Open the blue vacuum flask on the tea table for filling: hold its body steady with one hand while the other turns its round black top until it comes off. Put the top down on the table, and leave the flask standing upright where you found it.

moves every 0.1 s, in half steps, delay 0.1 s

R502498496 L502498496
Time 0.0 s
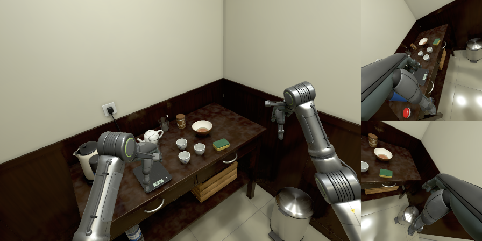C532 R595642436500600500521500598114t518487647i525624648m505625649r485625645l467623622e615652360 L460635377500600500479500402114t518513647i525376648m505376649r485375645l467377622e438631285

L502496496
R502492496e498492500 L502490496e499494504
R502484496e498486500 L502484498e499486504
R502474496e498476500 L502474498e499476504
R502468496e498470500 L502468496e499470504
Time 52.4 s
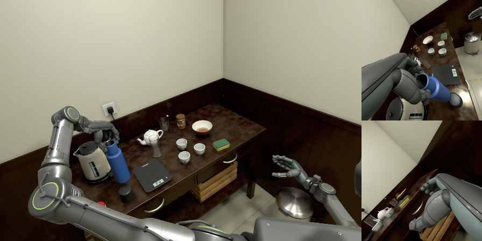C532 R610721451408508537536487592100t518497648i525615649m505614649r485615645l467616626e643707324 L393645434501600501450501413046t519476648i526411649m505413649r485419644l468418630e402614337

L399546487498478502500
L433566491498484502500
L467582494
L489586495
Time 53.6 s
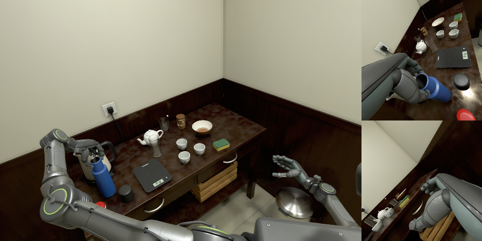C532 R610721451408508537536487592100t518497648i525615649m505614649r485615645l467616626e642707325 L375667432500600499463499407046t518476648i526412649m505413649r485419644l468418630e403624338

hold
L502502496
R500500500
hold
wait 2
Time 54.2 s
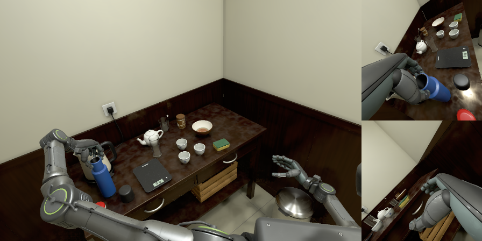C532 R610722451408508538536487592100t518497648i525615649m505614649r485615645l467616626e642707325 L375667432500600499463499407046t518476648i526412649m505413649r485419644l468418630e403624338

R502498498
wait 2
Lt502478495i499515497m501509498
Lt500496500i500503500m500502500
Lt500501500i500499500m500499500r500499500l500499500
L502500496
Lt500499500i500499500m500498500r500498500l500498500
Lt500499500i500499500r500498500l500498500
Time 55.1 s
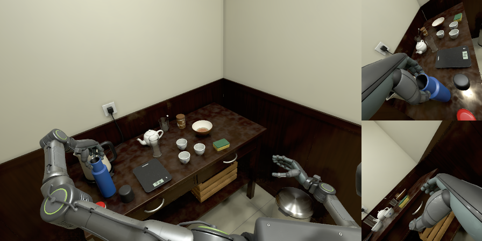C532 R610722451408508538536487592100t518497648i525615649m505614649r485615645l467616626e643707325 L375667432500600499463499407050t518479648i526410649m505412649r485419644l468417630e403624339

Lt500503500i500496500m500496500r500496500l500495500
L502494496t500507500i499492500m500493500r500489500l500489500
L502486496t500511500i499490500m500490500r500486500l500485500
L502476496t500513499i499490500m500489500r500485500l500484500
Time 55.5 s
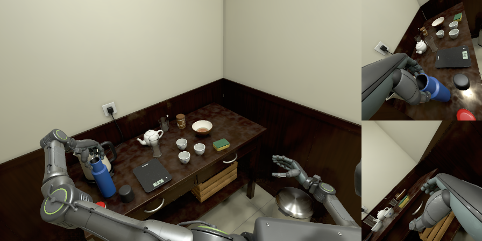C532 R610722451408508538536487592100t518497648i525615649m505614649r485615645l467616626e643707325 L375667433500600499463499407061t518484648i526404650m505406649r485410644l468408630e403624339

L505456495t500510500i500490500m500489500r500486500l500491500
L509436495t500508500i500490500m500489500r500488500l500494499
L521420491t500507501i500490500m500490500r500489500l499490497
L538412489t500507500i500491500m500491500r500490500l499489496
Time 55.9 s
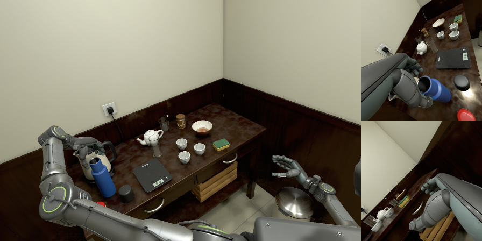C532 R610722451408508538536487592100t518497648i525615649m505614649r485615645l467616626e643707325 L375660433500600499463499407088t518497648i525391650m505392649r485393645l468394630e403619338

L559414481t500505500i500495500m500495500
L579422478502500500500i500499500
L590434475
L590448475
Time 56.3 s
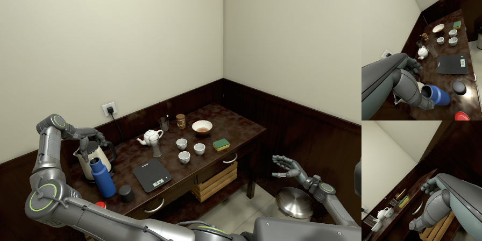C532 R610722451408508537536487592100t518497648i525615649m505614649r485615645l467616626e643707325 L383648431500600499463499407100t518503648i525384650m504385649r485385645l467385626e401611332

L573462479
R500498500 L552474484
L530486490
hold
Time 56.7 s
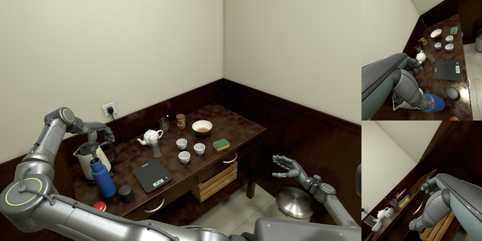C532 R610722451408508538536487592100t518497648i525615649m505614649r485615645l467616626e643707325 L395641428499600499463499407100t518503648i525385650m504385649r485385645l467385626e400597324

hold
R501496496
hold
R502498496 L503496492500500500500
